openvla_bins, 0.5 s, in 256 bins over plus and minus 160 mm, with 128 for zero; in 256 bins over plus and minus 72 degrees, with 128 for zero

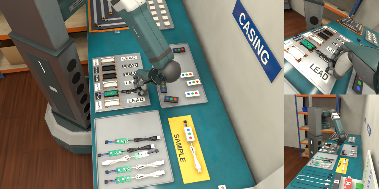R -21 -15 1025, -30 69 66, -32 -72 61, 4, tips 18 33 106, 18 59 108, 6 45 66. Base. Camera 846, -1 -57 -82

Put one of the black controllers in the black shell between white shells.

128 125 124 128 128 128 0 128 128 128 128 128 128 128 128 128 128 128 128
